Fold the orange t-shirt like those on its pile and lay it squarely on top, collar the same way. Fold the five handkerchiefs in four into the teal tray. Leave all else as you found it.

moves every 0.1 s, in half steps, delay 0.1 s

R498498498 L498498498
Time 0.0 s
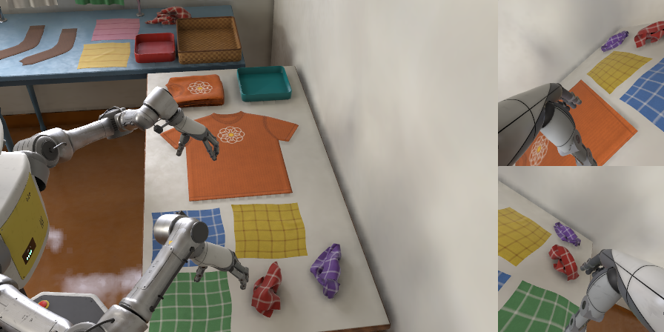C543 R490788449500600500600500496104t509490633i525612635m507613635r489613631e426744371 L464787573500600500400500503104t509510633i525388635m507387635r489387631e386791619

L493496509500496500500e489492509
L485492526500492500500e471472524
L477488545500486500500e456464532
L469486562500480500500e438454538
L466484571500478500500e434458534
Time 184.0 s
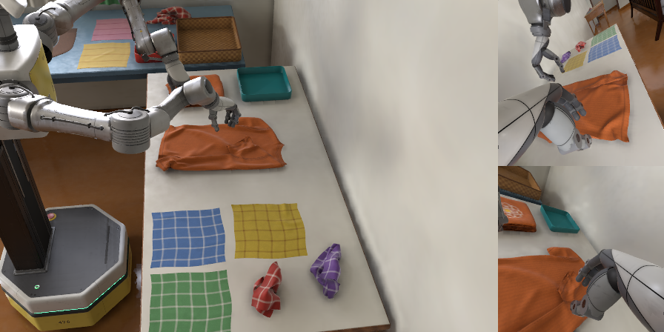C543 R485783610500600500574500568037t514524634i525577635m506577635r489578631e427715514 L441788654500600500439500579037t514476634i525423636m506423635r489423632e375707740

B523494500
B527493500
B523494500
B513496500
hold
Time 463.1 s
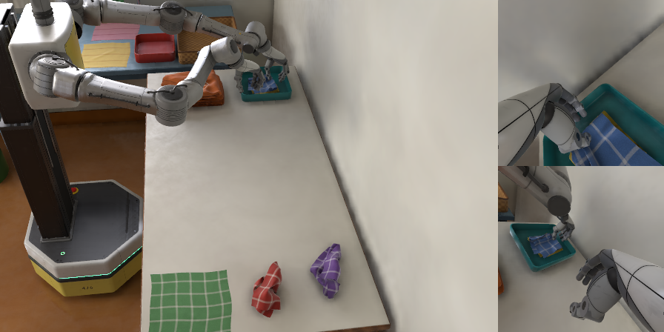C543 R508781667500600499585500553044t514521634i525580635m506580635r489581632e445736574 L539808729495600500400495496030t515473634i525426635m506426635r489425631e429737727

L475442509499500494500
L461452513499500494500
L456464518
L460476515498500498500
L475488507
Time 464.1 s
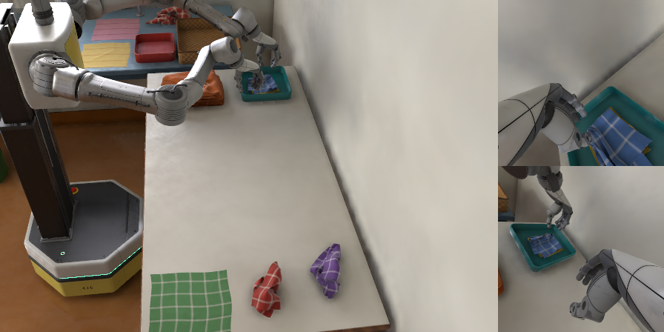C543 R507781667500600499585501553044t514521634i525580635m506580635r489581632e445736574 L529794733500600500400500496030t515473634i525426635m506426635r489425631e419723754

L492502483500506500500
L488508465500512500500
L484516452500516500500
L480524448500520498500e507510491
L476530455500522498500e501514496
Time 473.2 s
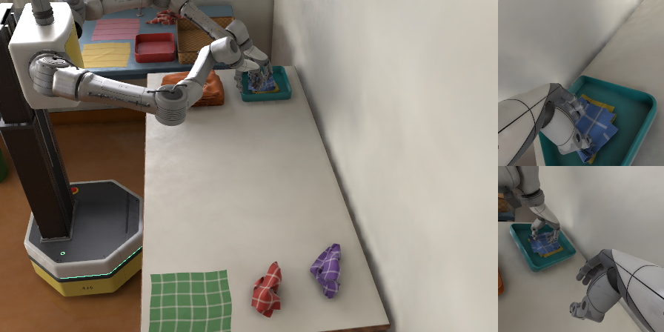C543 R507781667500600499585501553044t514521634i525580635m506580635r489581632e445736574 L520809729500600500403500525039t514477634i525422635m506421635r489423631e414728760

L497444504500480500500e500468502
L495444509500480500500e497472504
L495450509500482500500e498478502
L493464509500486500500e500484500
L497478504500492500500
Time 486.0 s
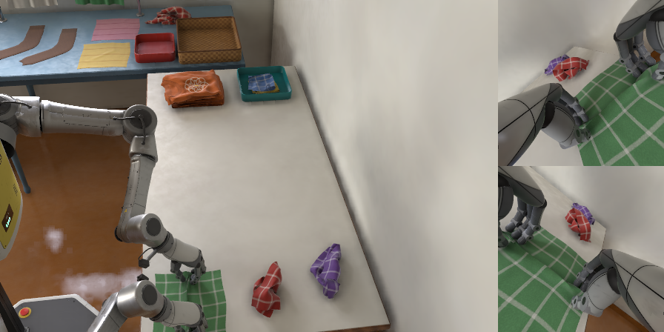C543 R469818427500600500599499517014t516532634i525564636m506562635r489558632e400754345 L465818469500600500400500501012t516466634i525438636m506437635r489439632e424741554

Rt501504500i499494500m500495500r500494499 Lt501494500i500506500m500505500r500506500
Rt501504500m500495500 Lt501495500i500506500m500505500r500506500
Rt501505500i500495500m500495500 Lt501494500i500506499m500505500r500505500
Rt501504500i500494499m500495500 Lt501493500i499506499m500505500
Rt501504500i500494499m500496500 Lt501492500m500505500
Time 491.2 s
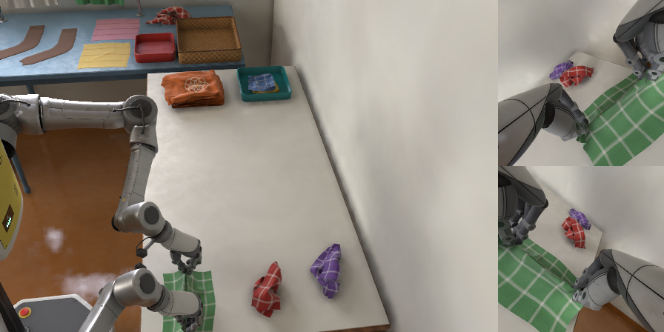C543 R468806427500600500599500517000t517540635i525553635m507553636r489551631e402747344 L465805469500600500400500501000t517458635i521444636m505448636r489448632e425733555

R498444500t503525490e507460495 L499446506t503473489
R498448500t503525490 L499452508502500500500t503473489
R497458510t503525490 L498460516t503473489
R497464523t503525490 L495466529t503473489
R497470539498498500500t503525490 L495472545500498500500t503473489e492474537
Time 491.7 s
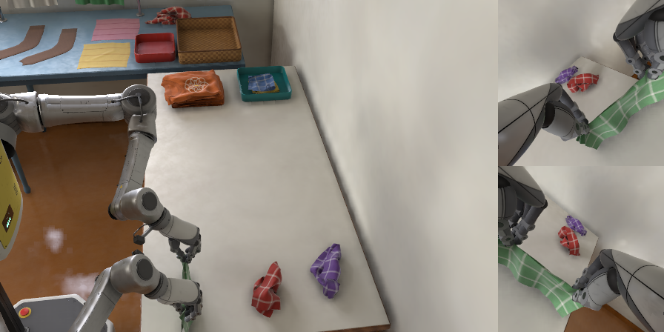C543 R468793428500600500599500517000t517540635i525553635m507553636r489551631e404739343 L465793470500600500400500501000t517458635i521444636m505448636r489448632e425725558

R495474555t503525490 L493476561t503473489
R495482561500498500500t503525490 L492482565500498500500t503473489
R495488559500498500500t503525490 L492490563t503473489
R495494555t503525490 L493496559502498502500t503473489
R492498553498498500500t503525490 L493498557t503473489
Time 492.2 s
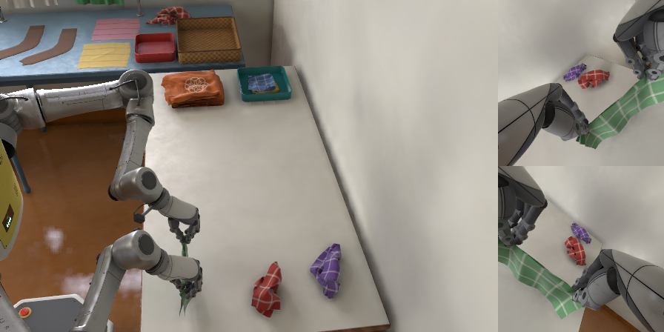C543 R467788442499600500598500518000t517540635i525553635m507552636r489551631e414741352 L463788484500600499400500499000t517458635i521444636m505448636r489448632e421720571

R494498553t503525490 L491500558502498500500t503473489e480494549
R495498555500498500500t503525490 L491500560500498500500t503473489e476490549
R493498555t503525490 L491500562500498500500t503473489
R493498555t503525490 L491500560t503473489
R495498555500498498500t503525490e530508551 L491500560502498500500t503473489
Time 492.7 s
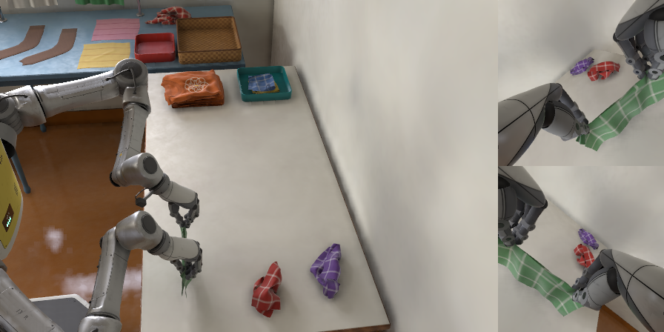C543 R466788457499600500598501520000t517540635i525553635m507553636r489551631e423746365 L462788498500600500400500498000t517458635i521444636m505448636r489448632e415719584

R495500555t503525490e528506549 L491500560t503473489
R492500553t503525490 L491500560500498500500t503473489
R492498553500498500500t503525490 L491500560t503473489
R493500555t503525490 L493500557t503473489
R495502555t503525490 L493502557502498502500t503473489
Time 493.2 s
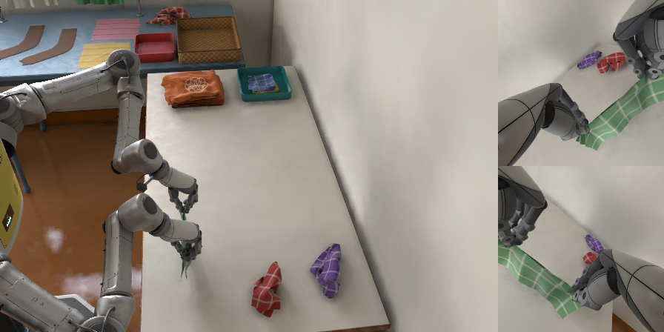C543 R465788472499600500598501521000t517540635i525553635m507552636r489551631e430749378 L460788514500600500400500497000t517458635i521444636m505448636r489448632e406718596

R494502553t503525490 L493504557t503473489e466490538
R494504551t503525490 L493506555500498500500t503473489
R495506545t503525490 L494506549t503473489
R496508537t503525490 L495508541t503473489
R497506523t503525490 L497506527t503473489
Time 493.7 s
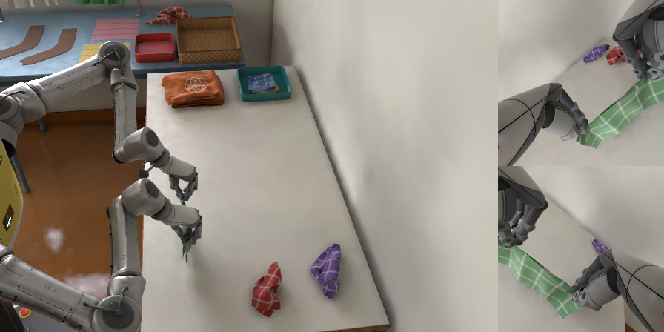C543 R464790487499600500598501521000t517540635i525553635m507552636r489551631e435752393 L459790528500600500400500495000t517458635i521444636m505448636r489448632e397717606

Rt503525490 Lt503473489
Rt503525490 L498498502t503473489
Rt503525490 Lt503473489
Rt503525490 Lt503473489
Rt503525490 Lt503473489
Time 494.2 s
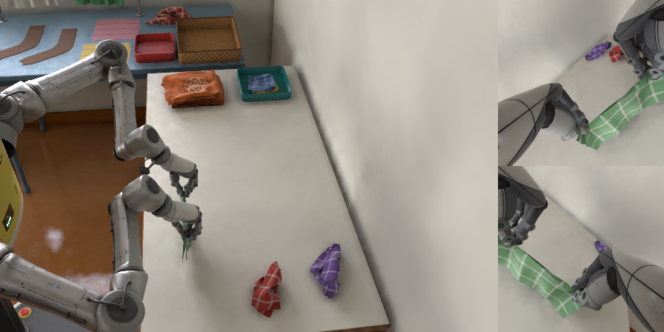C543 R464791490499600500598501521000t517540635i525553635m507552636r489551631e435753396 L458791531500600500400500495000t517458635i521444636m505448636r489448632e394718608

Rt503525490 Lt503473489
Rt503525490 Lt503473489
Rt503525490 Lt503473489
Rt503525490 Lt503473489
Rt503525490 Lt503473489
Rt503525490 Lt503473489
Rt503525490 Lt503473489
Rt503525490 Lt503473489
Rt503525490 Lt503473489
Rt503525490 Lt503473489
Rt503525490 Lt503473489
Rt503525490 Lt503473489
Rt503525490 Lt503473489
Rt503525490 Lt503473489
R500500498t503525490 L500500500t503473489
R504504498t503525490 L504506501t503473489
R512510497500498498500t503525490e500498498 L510512501t503473489
R520518498t503525490e500500498 L518518502t503473489
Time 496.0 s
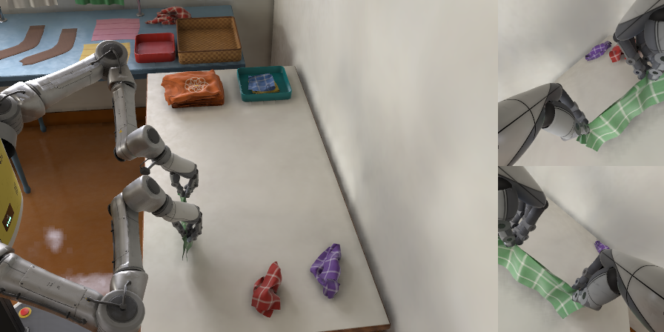C543 R464792490499600500598501522000t517540635i525553635m507552636r489551631e435753396 L459792531499600500400499495000t517458635i521444636m505448636r489448632e395719608

R524522499t503525490 L525522503t503473489
R528522501t503525490 L527522505t503473489
R530518500t503525490 L529518505t503473489
R530516500t503525490 L531516506t503473489
R532516500t503525490 L531514506t503473489e511510489
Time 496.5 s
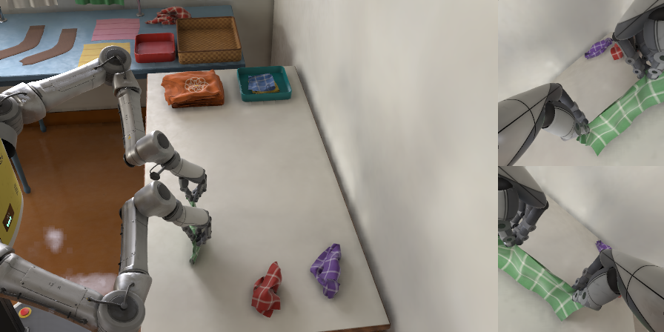C543 R471797491500600500597501522000t517539635i525553635m507552636r489551631e435754396 L466797532499600500400499495000t517458635i521444636m505448636r489448632e397722606

R532516502t503525490 L531514504t503473489e514508486
R532514502500500500500t503525490 L533514504500500500500t503473489e516506484
R534514502500500502500t503525490 L535514506500500502500t503473489
R534512502498500502500t503525490 L533514506500500502500t503473489
R532514500499500504500t503525490 L531516506500500504500t503473489
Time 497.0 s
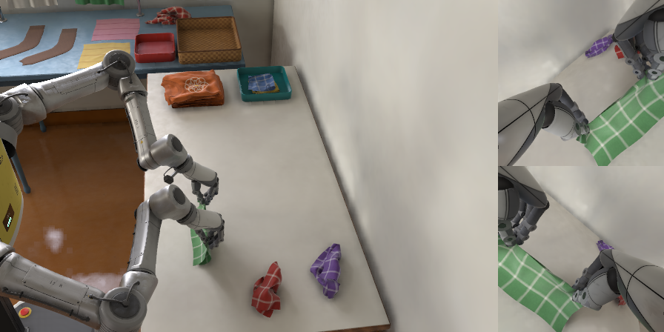C543 R480802492498600500597502522000t517539635i525553635m507552636r489551631e436755399 L475802533498600500400498495000t517458635i521444636m505448636r489448632e401724602

R532514502t503525490 L533514506500500504500t503473489
R532516502500500504500t503525490 L533516504500500504500t503473489
R532518500499500504500t503525490 L531518504500500504500t503473489
R532518500499500504500t503525490e504496520 L531518504500500504500t503473489
R531518502500500504500t503525490e505496522 L531518506500500504500t503473489
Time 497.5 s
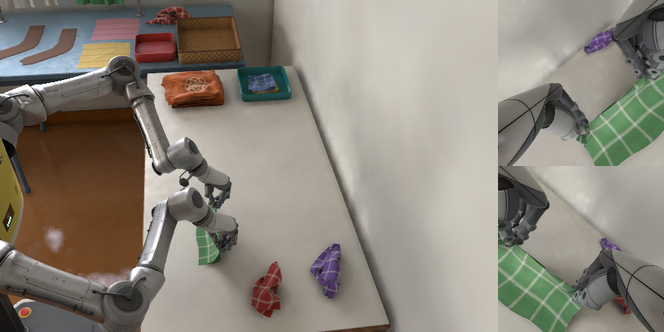C543 R489807493494600498597507522000t517539635i525553635m507552636r489551631e436755404 L484807534493600500400493496000t517458635i521444636m505448636r489448632e405726597

R530518500500500504500t503525490 L529518507500500504500t503473489
R528520501499500504500t503525490 L529520507500500504500t503473489
R528520501499500504500t503525490 L529522505500500504500t503473489
R528520501t503525490 L527520505500498504500t503473489
R524516501498500502500t503525490 L523516503500498504500t503473489e519508472
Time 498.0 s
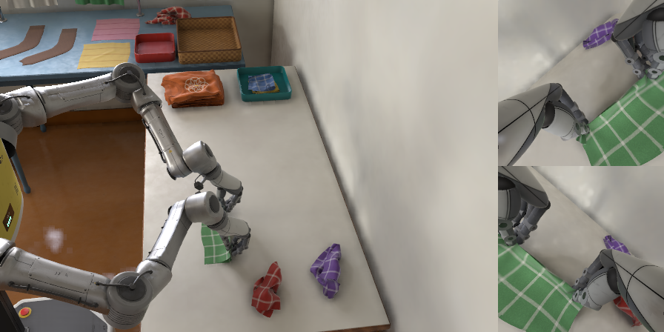C543 R498813494488599497597512522000t517539635i525553635m507552636r489551631e437755410 L492813535488599499401488496000t517458635i521444636m505448636r489448632e409729591

R516512500t503525490 L517512504t503473489e513504478
R508504497t503525490 L508506503t503473489
Rt503525490 Lt503473489
Rt503525490 Lt503473489
R500498498t503525490 Lt503473489
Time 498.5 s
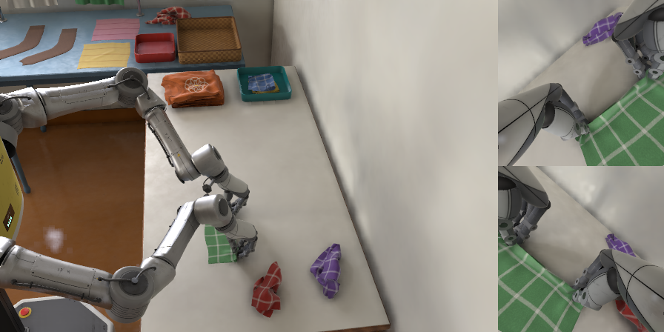C543 R502816495487599497597514522000t517539635i525553635m507552636r489551631e438755413 L496816536486599499401486495000t517458635i521444636m505448636r489448632e412730588

Rt503525490 Lt503473489
R500498496500500500500t503525490 Lt503473489
Rt503525490 Lt503473489
R500498496t502522491i497488495m499494496r500502501 L500498502t503476490i501516493m501504496r500498500
R506498497t500508496i500502499m500506499r500511502 L504498503t500492496i503503498m501492499r500490501
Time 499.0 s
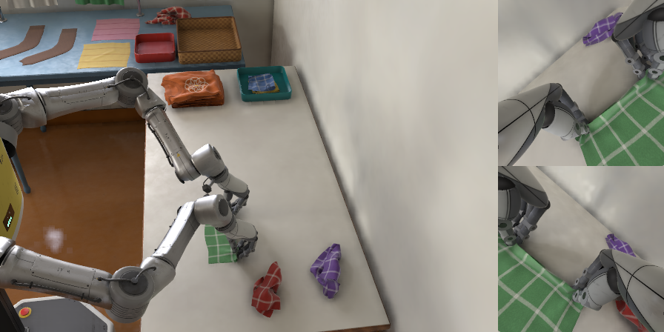C543 R502816495487599497597514522000t517539635i525553635m507552636r489551631e438755413 L496816536486599499401486495000t517458635i521444636m505448636r489448632e412730588

R510498499t498490499i501518502m500520500r500522501 L506498503t498513499i502483501m501483500r500479501
R510498499t497481500i500525500m500524501r500524500 L508500503t496522499i499476500m500480500r500475501
R508498501t496478501m499518500r500516499 L508498501t496525500i500478500m500483500r500484499
R508496501500502500500t498488500i499513498m499511499r500510499 L508498499t498514500i499487499m500487500r500490499
R508496499i499505499 L508498499500502500500t499504500
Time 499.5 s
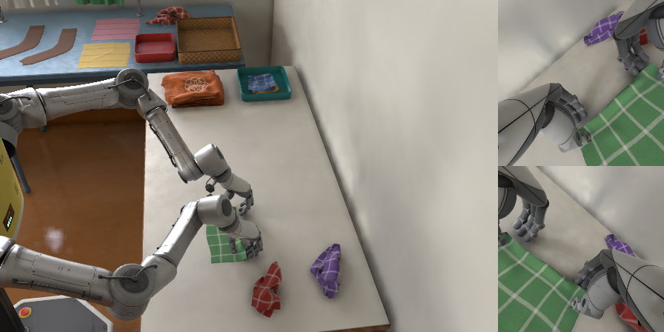C543 R504816495487599497597514522035t514525634i526576636m507575636r489576632e438755415 L499816537486599499401486495033t514475634i526424636m507427635r489423633e413730586

R508498499m500503500 L508498501i499499500
R510500501 L510496501
R508498501 L508498501
R508498501 L508498501
R510498501 L508498499
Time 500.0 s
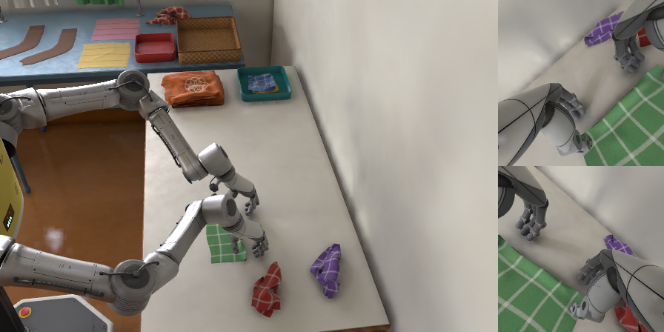C543 R507816495486599497597514522044t514521634i525580635m506580635r489581631e438754418 L502816537486599499401486496043t514479634i525420636m507420635r489419632e414731584

R510498499 L508498499
R508496499 L508498501
R508498501 L508498501
R508498501 L508496501
R508498501 L510498501
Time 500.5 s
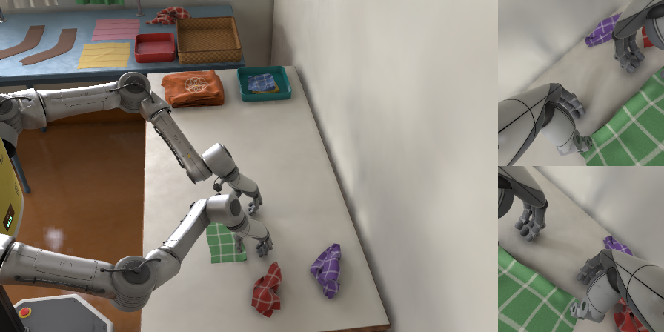C543 R510816496486599497597514521044t514521634i525580635m506580635r489581631e438754420 L504816538486599499401486496043t514479634i525420636m507420635r489419632e415731583

R508498499 L508498499
R506498499 L506498499
hold
hold
R498498498
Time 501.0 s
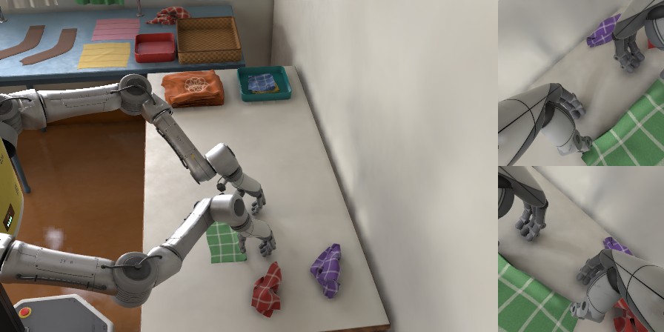C543 R513816496486599497597514522044t514521634i525580635m506580635r489581631e438753422 L507816538486599499401486496043t514479634i525420636m507420635r489419632e416732581

hold
hold
hold
R498498496 L498498498
L498498496
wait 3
R496488499502500500500 L496488499500504498500
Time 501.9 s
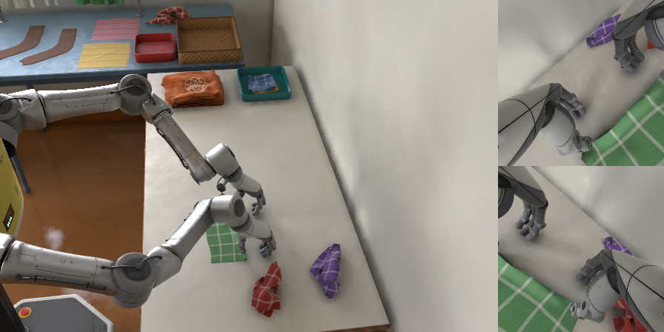C543 R513816496487599497597514522044t514521634i525580635m506580635r489581631e438753422 L507816538486599499401486496043t514479634i525420636m507420635r489419632e416732581

R496476497502500498500 L496476499500510496500
R495464495501500496500e505486489 L494464497500516496500
R493458495501500496500e506480487 L494458497500520496500
R493456493501500494500e506482485 L494456497499522494500
R493458495501500494500e504484487 L496458497499522494500
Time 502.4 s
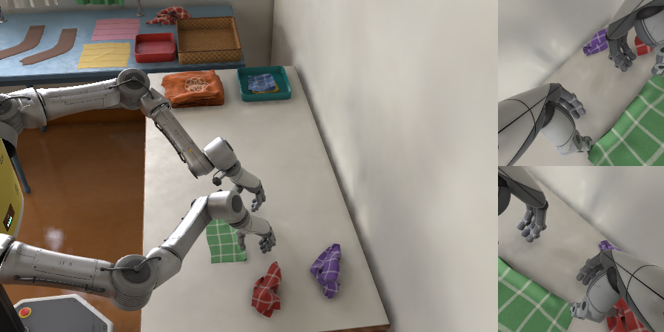C543 R512810495489599498597511522044t514521634i525580635m506580635r489581631e439750418 L506810537489599501401489507043t514479634i525420636m507420635r489419632e414728584

R495464495501500496500 L496464499500518496500
R496472497 L496472497500512496500
R498486496 L496486499500506498500
hold
R498498498
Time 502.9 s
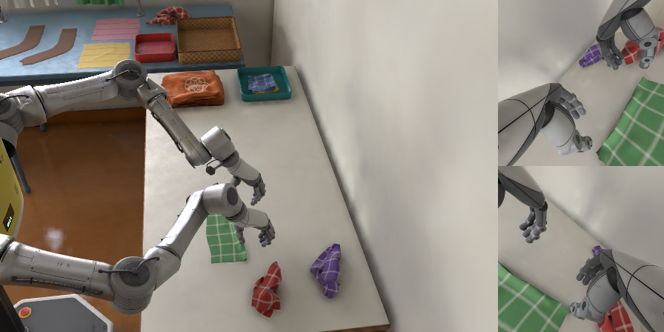C543 R512802494493600499597507522044t514521634i525580635m506580635r489581631e440747414 L506802537494600502403493521043t514479634i525420636m507420635r489419632e412723588

L498498498
Li500499500m500499500r500499500
R497492494 L495498495500506500500e505496491
R497488490502498498500 L493498491500512500500
R496482486502496498500 L490496487500520498500
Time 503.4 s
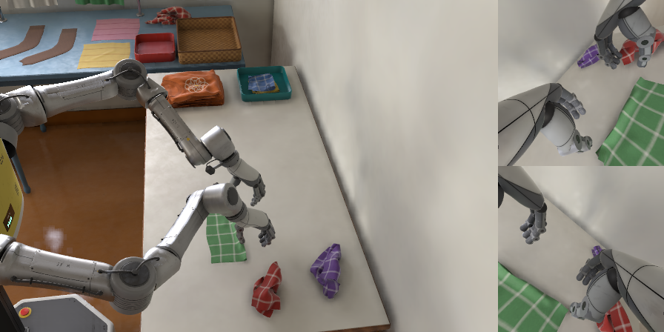C543 R512801493493600499597507522044t514521634i525580635m506580635r489581631e440747413 L506802536493600502404493526044t514479634i525419636m507419635r489419632e412722588

R496478484500496498500 L488496483500524498500
R496476484500496498500 L488498483500526498500
R496478482502494498500 L488498485498526498500
R494478483502494498500 L486500486498526500500
R494478483500496498500 L486500484498526500500
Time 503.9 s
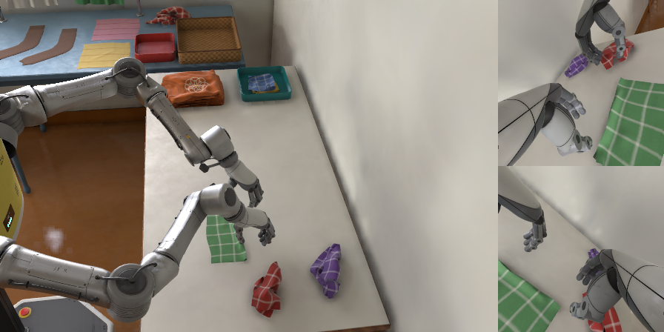C543 R511796490495600499596505526044t514521634i525580635m506580635r489581631e440745408 L503802532495600502411495546044t514479634i525419636m507419635r489418632e412721588

R494480483500496500500 L486498482498524498500
R494480483500494500500 L486498484500524498500
R494480481502494498500 L486498484500526500500e507504489
R494480481502496498500 L486500484498526500500e507508489
R494482481500496498500 L484500482498526498500e503510494
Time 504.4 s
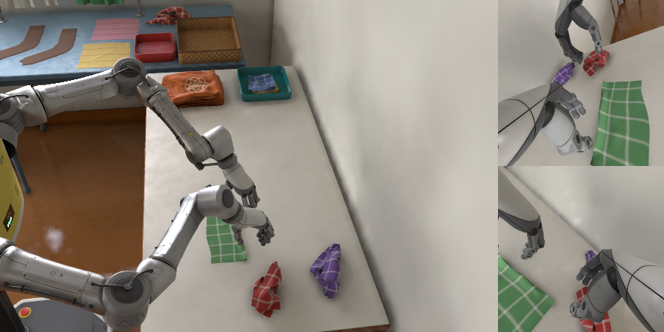C543 R510791485497600500595503531044t514521634i525580635m506580635r489581631e440743401 L500802528497600502425496566044t514479634i525419636m507419635r489418632e412721588

R494482483500494498500 L484500482500526498500
R494480483500494498500 L484500484500526500500
R492480481502496498500 L484500484498526500500
R491482479502496498500 L484500484498524500500
R492484481500494500500 L484500482500524500500
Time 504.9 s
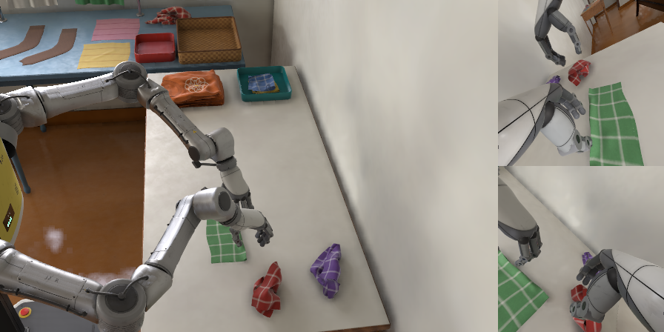C543 R509786480499600500594500535044t514521634i525580635m506580635r489581631e438741395 L497803524499600502444498583044t514479634i525419636m507419635r489418632e412724587

R492484481500494500500 L482502482500526500500
R492484483500496498500 L479506480498526500500
R492484481500496498500 L479508480498526500500
R490484481500494500500 L479512480500526500500
R489484479500494502500e496486482 L479516480500526500500
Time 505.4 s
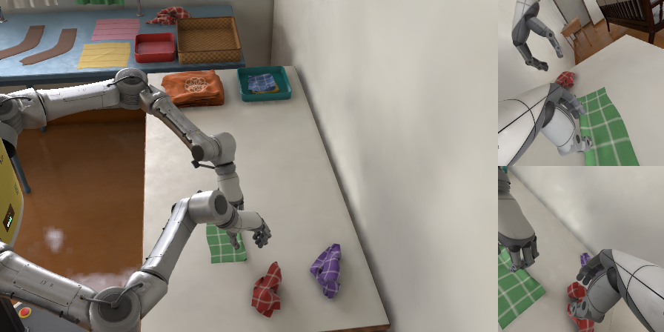C543 R507782475501600500592499540044t514521634i525580635m506580635r489581631e437739389 L492805518499600501466499594044t514479634i525419636m507419635r489418632e413729585

R489486479500494502500e496484482 L482520482498524500500
R487486479500494500500 L487526490498522500500
R486488482500494500500 L491532495500520500500
R490490485500494500500 L494536497e507526477
R492492487 L496538499e507524479
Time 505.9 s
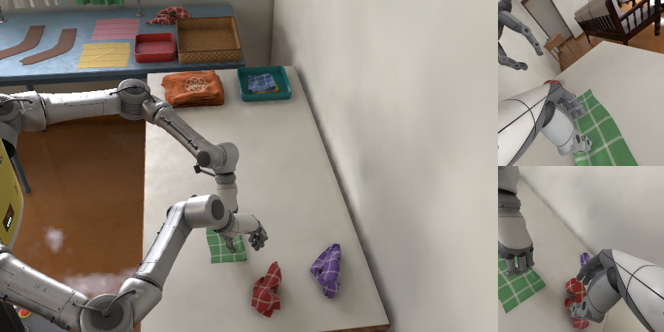C543 R504779470500600500589500545044t514521634i525580635m506580635r489581631e435735382 L489813515500600501487499599044t514479634i525419636m507419635r489418632e415736581

R493494493 L498522500500500500500
hold
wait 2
L498500500
L498502500
L498504500
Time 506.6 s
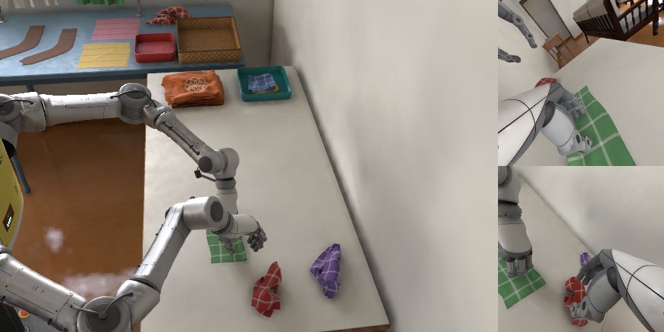C543 R504778468500600500589500546044t514521634i525581635m506580635r489581631e434735380 L489817515499600501487499599044t514479634i525419636m507419635r489418632e415739579

L496506500
L496506500
L496508500
hold
hold
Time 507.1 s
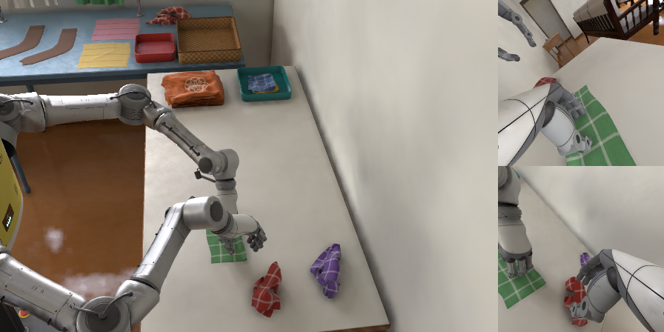C543 R504778468500600500589500546044t514521634i525581635m506580635r489581631e434735380 L489818515500600500487500599043t514479634i525420635m507419635r489418632e415740579

Lt500498500i500502500m500501500r500503500
L496506500t501495500i500505500m500504500r500506500
hold
L496504502t501496500i500505500m500504500r500506500
Lt501496500i500505500m500504500r500506500
Li500505500m500504500r500506500
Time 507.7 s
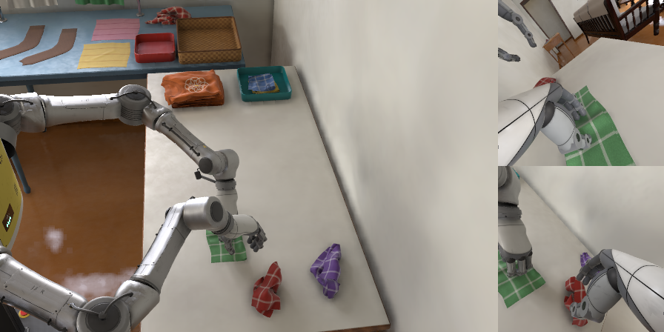C543 R504778468500600500589500546044t514521634i525580635m506580635r489581631e434735380 L489818515500600500487500599036t514475634i525423635m507423635r489425632e415740579

L496506502t501496500i500505500m500504500r500506500
Lt501496500i500505500m500504500r500506500
Lt501496500i500505500m500504500r500506500
Lt501496500i500505500m500504500r500506499
Lt501496500i500505500m500504500r500506499
